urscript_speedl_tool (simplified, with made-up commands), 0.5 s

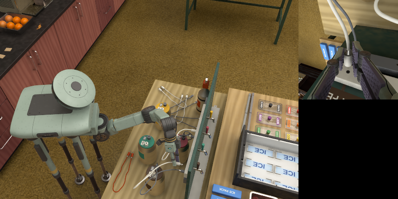R 85 1436 816, 15 91 -38, 30 33 90, 15. Base. Camera 1822, -3 75 67, 100 4 0

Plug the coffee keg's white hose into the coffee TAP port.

speedl(in_tool([0.000, 0.002, 0.000, 0.00, 0.00, 0.00]), a=5)
rq_move(255)
set_base([0.000, 0.000, 0.000])
